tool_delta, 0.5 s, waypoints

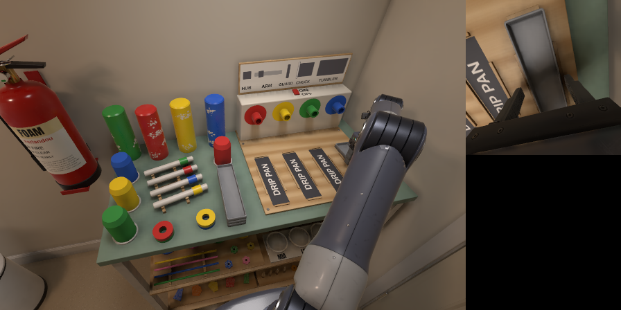R 468 598 597, 0 100 1, 98 0 21, 76. Base. Head -12 44. Camera 637, 0 70 72, 100 0 0

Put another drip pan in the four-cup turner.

R479321444 B500500500
